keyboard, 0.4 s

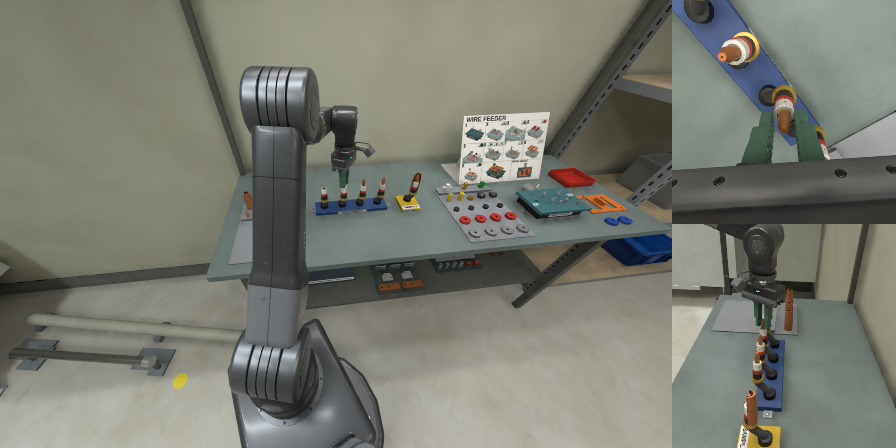R 29 475 695, 0 100 0, -40 0 -92, 20. Base. Camera 620, 0 70 71, 100 0 0

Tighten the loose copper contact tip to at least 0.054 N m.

> s1 q48
